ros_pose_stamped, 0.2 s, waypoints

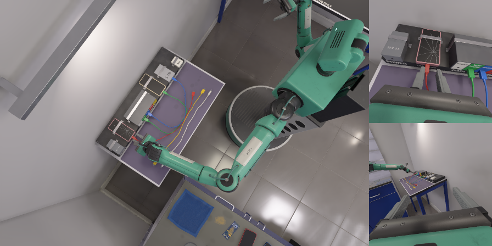R 440 -225 1055, 40 92 -7, 92 -40 -2, 110. L 537 796 919, 74 9 -67, 12 -99 0, 28. Base. Camera 244 712 2238, 11 -12 -99, -75 -66 -1
right_pose: {position: {x: 0.4400, y: -0.2246, z: 1.0549}, orientation: {x: -0.615, y: -0.397, z: -0.566, w: 0.379}}
right_gripper: {position: 0.1100}
left_pose: {position: {x: 0.5375, y: 0.7963, z: 0.9195}, orientation: {x: -0.912, y: -0.054, z: -0.406, w: 0.026}}
left_gripper: {position: 0.0278}
base: {forward: 0.0000, left: 0.0000, turn_left: 0.000}

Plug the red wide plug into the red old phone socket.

right_pose: {position: {x: 0.4399, y: -0.2247, z: 1.0549}, orientation: {x: -0.615, y: -0.396, z: -0.566, w: 0.380}}
left_pose: {position: {x: 0.5252, y: 0.7536, z: 0.9236}, orientation: {x: -0.915, y: 0.007, z: -0.404, w: 0.003}}
